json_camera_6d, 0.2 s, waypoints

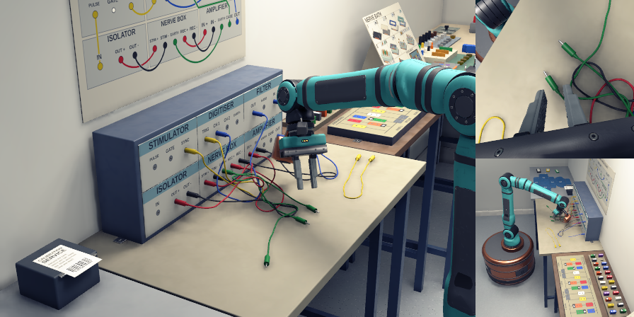R 173 64 1669, 10 99 -8, -98 9 -17, 25. Camera 760, -2 -92 -38
{"arm": {"position": [0.173, 0.064, 1.669], "rotation": [0.165, -0.093, -0.982, -0.981, 0.089, -0.174], "gripper": 0.025}}

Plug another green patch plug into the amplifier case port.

{"arm": {"position": [0.179, 0.086, 1.665], "rotation": [0.159, -0.088, -0.983, -0.982, 0.087, -0.167], "gripper": 0.025}}
